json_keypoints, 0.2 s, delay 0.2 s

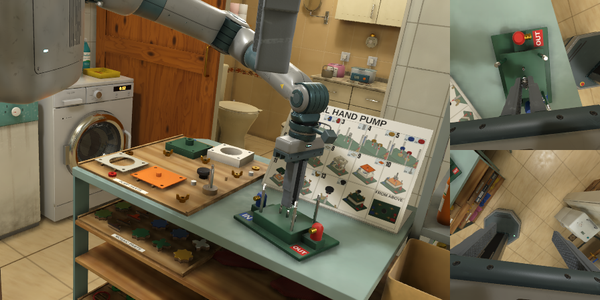R 435 -290 496, 0 0 -100, 0 -100 0, 128. L 576 289 88, 0 0 -100, -74 -67 0, 14. Camera 411 -687 530, -1 95 -32, 99 5 11
{"right": {"points": [435.3, -290.0, 616.2, 435.1, -215.8, 496.3, 435.1, -363.8, 496.2]}, "left": {"points": [576.9, 289.0, 208.0, 563.7, 277.6, 88.1, 589.0, 300.7, 88.0]}}

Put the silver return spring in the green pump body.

{"right": {"points": [435.4, -290.1, 616.2, 435.2, -215.9, 496.4, 435.1, -363.9, 496.1]}, "left": {"points": [576.2, 289.4, 184.6, 563.9, 278.8, 64.6, 587.6, 300.5, 64.6]}}
